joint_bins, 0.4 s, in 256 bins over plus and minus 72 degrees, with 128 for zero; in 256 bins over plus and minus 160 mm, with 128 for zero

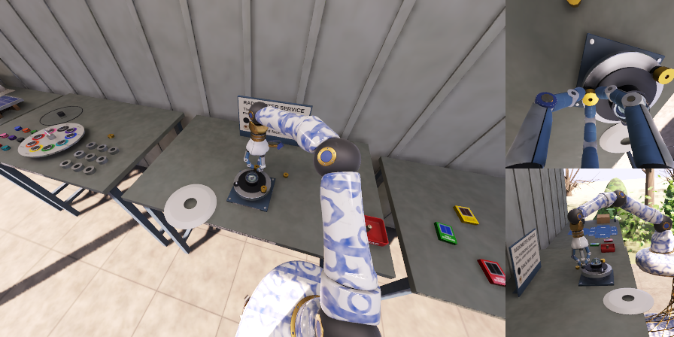R joints -10 54 45 63 -33 79 -114, 536 309 89, -8 0 -100, -96 27 8, 18, tips 0 -16 146, 15 9 146, -15 9 147. Torso joints 500. Base. Head 17 48. Camera 15 173 673, 64 19 -74, 29 -96 0

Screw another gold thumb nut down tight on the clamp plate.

120 125 110 124 144 128 207 7 128 128 128 128 128 128 128 128 128 128 128 128 128 128 128
